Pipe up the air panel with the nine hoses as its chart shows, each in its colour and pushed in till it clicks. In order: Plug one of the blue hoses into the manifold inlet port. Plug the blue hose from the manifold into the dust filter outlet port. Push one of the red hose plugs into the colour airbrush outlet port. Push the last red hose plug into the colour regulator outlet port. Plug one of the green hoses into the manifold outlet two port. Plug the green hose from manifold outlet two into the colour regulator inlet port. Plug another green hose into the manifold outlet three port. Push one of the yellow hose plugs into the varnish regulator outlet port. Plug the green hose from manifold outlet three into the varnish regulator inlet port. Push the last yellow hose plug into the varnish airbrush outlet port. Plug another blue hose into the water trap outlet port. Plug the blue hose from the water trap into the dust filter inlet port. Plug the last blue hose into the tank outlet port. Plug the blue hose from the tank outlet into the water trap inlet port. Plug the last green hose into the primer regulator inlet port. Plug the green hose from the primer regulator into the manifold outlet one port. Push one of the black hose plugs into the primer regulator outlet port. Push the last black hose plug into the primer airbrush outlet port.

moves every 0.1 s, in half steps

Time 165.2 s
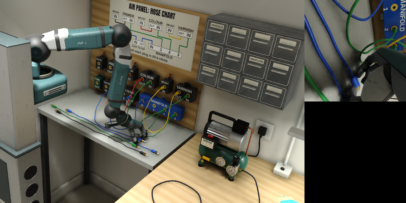C526 R508728597548581466558500581011t517529606i518566607m506543575e473595591

Rt500505500i500495500
hold
hold
Ri500495500
hold
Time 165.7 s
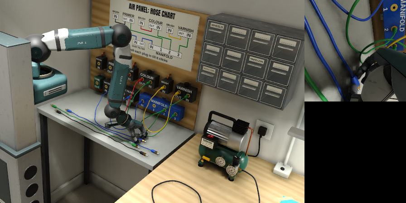C526 R508728597548581466558500581004t517534606i518561608m506543574e473595591

Rt500501500i500495500
Rt500499499i500499499
R500502498t501502498i501497498m501500498
Rt501505497i501495497m501500497
Rm500500497
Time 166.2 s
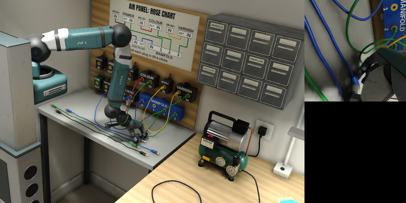C526 R508728597548581466558500581002t518534605i518559607m507543572e473595591

Ri501495498m500500497
Rt500502500i500496499m500500497
Rt500501500i500497499m500500497
Rt500502500m500500497
Rt500503499i501496498m500500497
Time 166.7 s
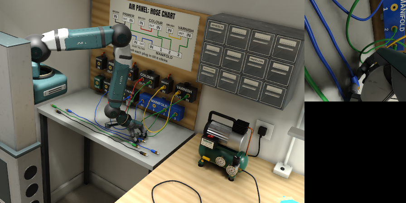C526 R508728597548581466558500581002t518534606i518559607m506543567e473595591

Rt500504499i501495498m500500497
Rt500505498m500500497
R500490500i501494497m500501498
R497460503498498501500m500501498
R487432511496492501500i501494497
R466422527489482501500t500503499i501496498m500501499
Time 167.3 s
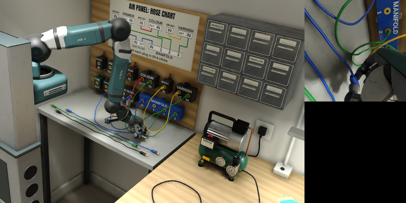C526 R507719598549580466556501583002t518534606i518559607m506544563e471586591

R445424544483470502500t500504499i501495498
R429434558479460503500t500505498i501494497
R421444567475454502500
R417450567475450502500t500506497i501493496
R414456569475450500500
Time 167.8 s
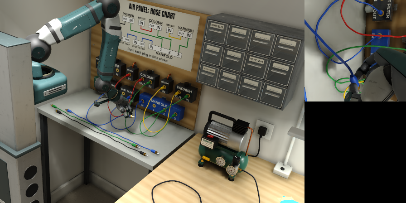C526 R488702613560574470522521595003t518534606i518559608m506545563e456566603

R414464571478448498500t501507497
R416474571478448498500
R416484571480446499500
R414490571482446497500
R413498573483446496500
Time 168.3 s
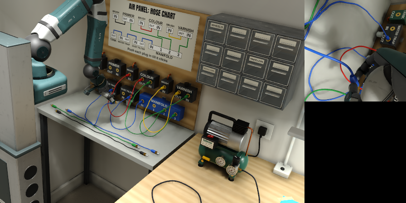C526 R466695632572568489476540589003t518534606i518559608m506545563e439557615

R416504578483446496500
R425510582483446496500
R449516588483452494500
R499530593483464494500
R542540595483474494500
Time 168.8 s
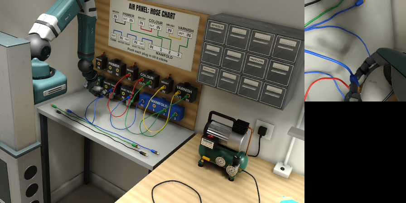C526 R454698655576564511444555562003t518534606i518559608m506545563e427559626

R560544596485478494500
R558538589487480495500
R547526574491486496500
R538516559
R533510550498498500500
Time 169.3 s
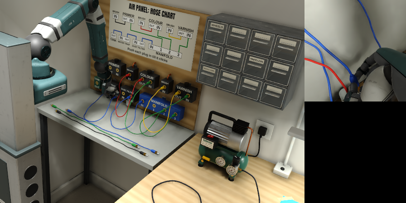C526 R469707677577562516439564547003t518535606i518559608m506545563e432571633

R523506539
R511500521t500505498i501494497
R502500507t500503499i501496498
Rt500502499m500500501
hold
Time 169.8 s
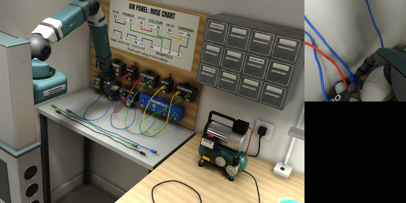C526 R472708682577562516439564546003t518534606i518559608m506545563e432574634

Rm500500502
R500498502497502503500
R502498507492506508500
R505498512489506510500
R507498512494504507500
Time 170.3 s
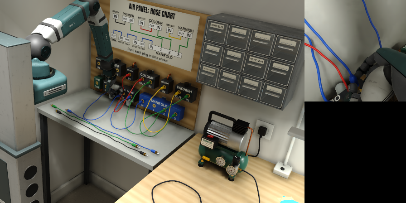C526 R473708683574566511437563545003t518534606i519559608m506545565e432575634

R506500510
hold
hold
hold
R502498500498498500500t500504499i501495498m500499501
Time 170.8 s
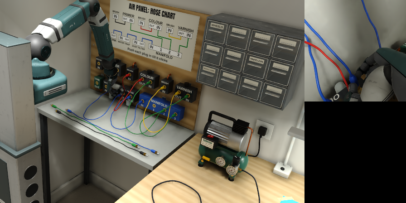C526 R473708685574567509437563545003t518534606i519558608m506545565e432575634

R503498503498496500500t500507497i501492496
Rt501510496i502490495m500500499
R503500503500498500500t501511495i502489494
R503500503498498500500t501514493i502487492m500501498
R505500505498496500500t501516492i502485491
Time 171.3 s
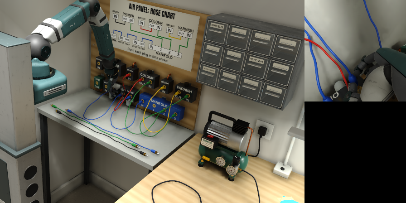C526 R474708685574567510436564543002t519534606i521558608m506545564e433575634

R508500510494492500500t501518490i500483489m500500499
R512502518489488501500t501520488i498483489
R518500525487488501500t502522486i502480486m500500499
R520498528489488501500
R518496525494492500500t500522486
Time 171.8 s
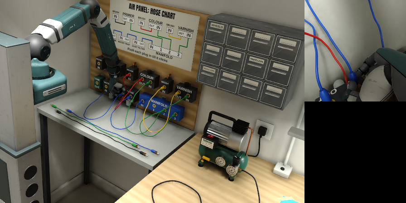C526 R476708688572569511431567529001t522536605i518558608m506545563e433578635

Rt499521487
hold
R511496513
R510496511
R503498505
R496500499t500520487
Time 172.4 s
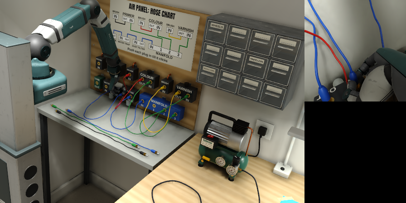C526 R476708688572569511431567529000t522536606i518558608m506545563e433578635

R497500497t498515491i503485490m500499503
Rt497503499i501497497m500499506
Rt496495501i500505499m500498508
Rt496493502i499506500m500499508
R500500500500498500500t496493502i499506500m500500506
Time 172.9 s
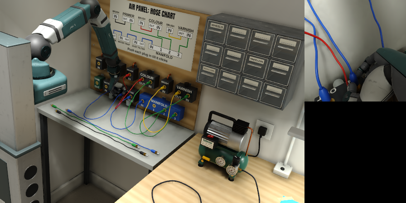C526 R475708687572569511431567529005t519533607i518562607m506543571e433578635

Rt497495500
Rt497496499i500501500
Ri500499500
Rt497498500
Rt497499500
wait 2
R482482497500498500500
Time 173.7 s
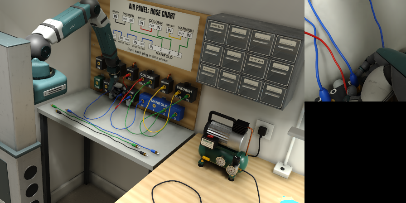C526 R475708687572569512431567529010t518529606i518564608m506543574e433578635

R461464490500494500500t497498501i500501500
R446456470
R437456449501500502500t501500500
R430464437507516506500t502501500
R425472431512532509500
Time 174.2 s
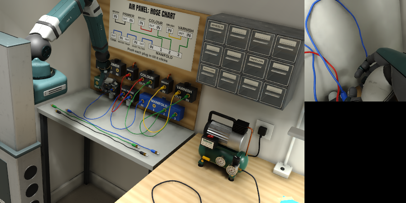C526 R460698677571569512431565532012t516528606i518565608m506543574e425562630

R429480439515542512500
R439488449517548515500
R448496462518548517500
R454502472518548517500
R460504479518546517500
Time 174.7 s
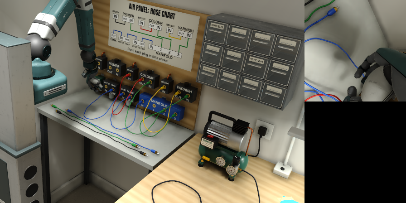C526 R445695664564577497443550566011t517528607i518565608m506543574e419554626

R465506485518546517500
R468510490520546520500
R471512493520546520500
R474512496519546521500
R474512496519546521500
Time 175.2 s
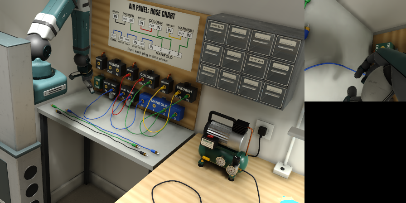C526 R435698660545589488472527592011t517528607i518565608m506543574e417555628

R474512496521544522500
R475514494521544524500
R475514494521542524500
R475514492520542526500
R475512492520542526500
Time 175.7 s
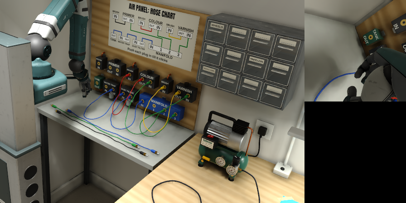C526 R427702659516598494514504599011t517528607i518565608m506543574e418560632

R476514490522542528500
R474516489522540528500
R474516489522540528500
R472516487523538531500
R471518484523538531500
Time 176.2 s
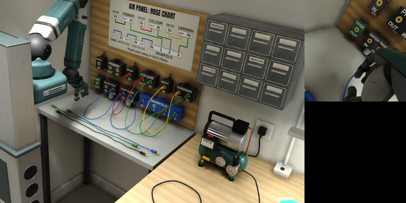C526 R419706657490599513551494586011t517528607i518565608m506543574e418570638

R470522482523536533500
R468524479523534533500
R468530479521532532500
R470538480519528532500
R481546487513518522500
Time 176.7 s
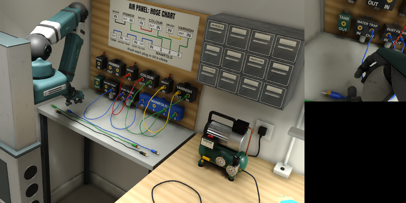C526 R409713652469587539576499564011t517528607i518565608m506543574e417589647

R489548493508508510500
R497530497
hold
hold
R500500500
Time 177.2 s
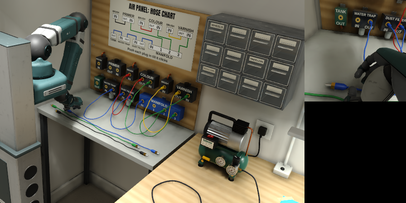C526 R408720651467584543579500562011t517528607i518565608m506543574e416599649

R500502502500500502500
R493512513497500503500
R484522523496498507500
R481528526496498507500
R484528523496498507500
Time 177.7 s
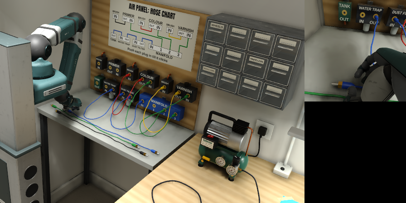C526 R405724655463584541578505562011t517528607i518565608m506543574e413600650

R490524514
R497520505500500502500
R498514500
hold
hold
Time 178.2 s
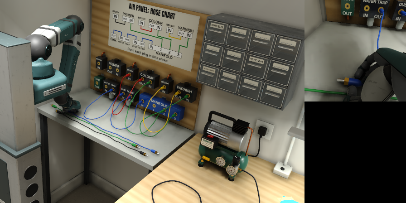C526 R403728657461583540578507562011t517529606i518565607m506543574e411603650

Rt500504500i500495500
hold
Rt500504500
Rt500503500i500496501
Ri500496501
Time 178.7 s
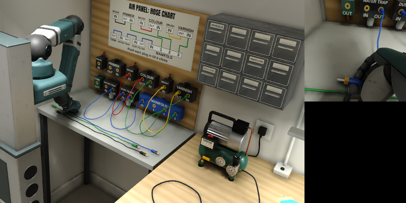C526 R403728657461583540578507562005t518532606i518560607m506543574e411603650

R500502500t499500500i500498500
Rt500501499i500498499m500500499
Rt501505497i501495497m500500497
Rt500508497i501493497m500500497
Rt500507497m500500497
